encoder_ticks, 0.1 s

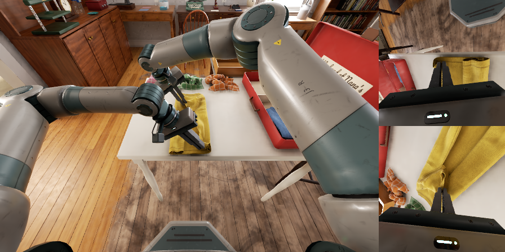R joints 107 -8 -119 69 -82 87 -136, 687 30 35, 21 -40 -89, -42 79 -45, 4. L joints 81 33 -84 131 80 -61 98, 437 -40 28, 0 -57 -82, 0 82 -57, 4. Torso joints 533. Base. Head 0 48. Camera 134 1 476, 67 0 -75, 0 -100 0
3263,1957,698,2831,1112,3036,496,4,2970,2421,1089,3535,2958,1355,3165,4,533,0,0,2048,2048,2594

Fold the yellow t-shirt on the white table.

3261,1952,698,2825,1113,3038,496,11,2968,2433,1090,3539,2962,1357,3156,11,533,0,0,2048,2047,2594
